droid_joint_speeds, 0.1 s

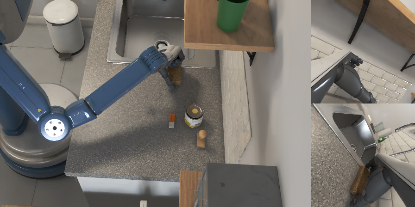R joints 35 28 -36 97 60 -68 -61, 780 -100 19, 43 -1 -90, 2 100 0, 90, tips 21 -9 176, 21 142 178, 9 62 105, -14 57 94, -30 55 84. L joints 43 34 -37 119 23 -48 99, 798 24 386, 39 -86 -32, -92 -32 -24, 136, tips 21 15 175, 30 -148 177, 6 -149 178, -18 -150 173, -40 -147 146. Torso joints 478. Camera 727 -1107 1327, -1 54 -84, 100 5 2

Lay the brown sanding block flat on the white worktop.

[0.00, 0.00, 0.00, 0.00, 0.00, 0.00, 0.00, 0.37, -0.003, 0.047, -0.001, 0.007, -0.022, 0.002, 0.000, 0.000, 0.000, 0.000, 0.000, 0.000, 0.000, 0.000, 0.000, 0.00, 0.00, 0.00, 0.00, 0.00, 0.00, 0.00, 0.00, 0.000, 0.000, 0.000, 0.000, 0.000, 0.000, 0.000, 0.000, 0.000, 0.000, 0.000, 0.000, 0.000, 0.000, 0.000, 0.000]
